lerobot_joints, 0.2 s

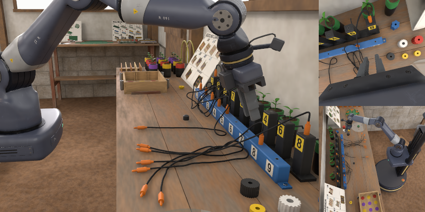R joints 30 58 37 11 69 -35, 679 -308 157, 34 2 -94, 5 -100 0, 21. Torso joints 484. Base. Camera 391 -924 373, 12 95 -30, 99 -12 0
{"j1.pos": 29.9, "j2.pos": 58.2, "j3.pos": 36.7, "j4.pos": 11.5, "j5.pos": 68.7, "j6.pos": -35.3, "grip.pos": 19, "t1.pos": 484.4, "forward.pos": 0.0, "left.pos": 0.0, "turn_left.pos": 0.0}

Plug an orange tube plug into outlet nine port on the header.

{"j1.pos": 29.0, "j2.pos": 58.7, "j3.pos": 35.1, "j4.pos": 5.9, "j5.pos": 78.1, "j6.pos": -33.6, "grip.pos": 19, "t1.pos": 484.3, "forward.pos": 0.0, "left.pos": -0.1, "turn_left.pos": 0.0}
